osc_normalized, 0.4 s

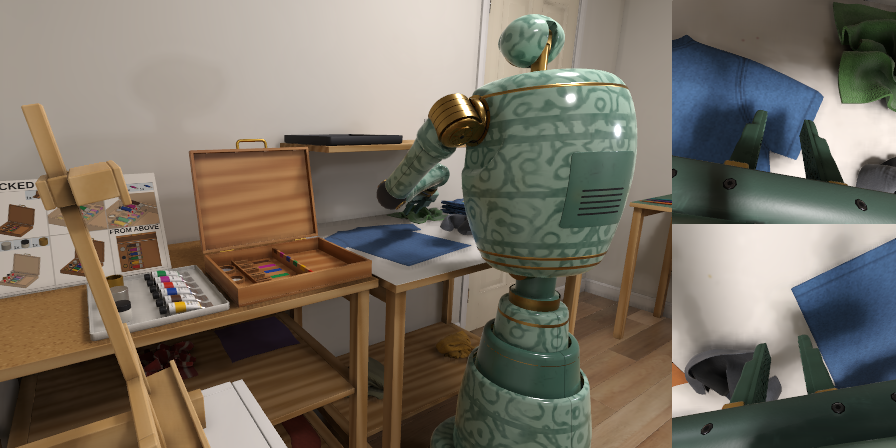R 338 -40 122, 20 1 -98, -16 99 -3, 30. L 581 69 80, 66 8 -75, 12 -99 -1, 35. Base. Camera -828 829 397, 93 -30 -23, -30 -95 0

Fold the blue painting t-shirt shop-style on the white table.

[0.000, 0.241, -0.324, 0.001, 0.075, 0.274, 0.46, 0.288, -0.101, -0.116, 0.007, -0.023, 0.217, 0.36, 0.000, 0.000, 0.000]
